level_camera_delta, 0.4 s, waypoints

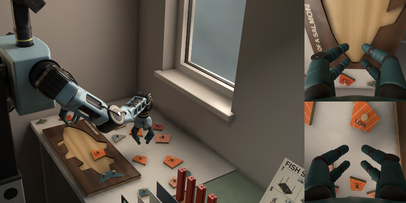R -17 980 1558, 1 100 1, -99 1 -17, 23, tips 19 -20 131, 19 20 131, -19 19 131, -19 -19 131. L -392 966 1697, 1 100 1, -84 1 -55, 23, tips 19 20 131, 19 -20 131, -19 -20 131, -19 19 131. Base. Camera 1872, 1 44 90, 100 -3 0

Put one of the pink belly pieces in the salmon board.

R504503506499500500501t500500500i500500500m500500500r500501500 L504503506499500501501t500499500i500500500m500500500r500500500 B584532500
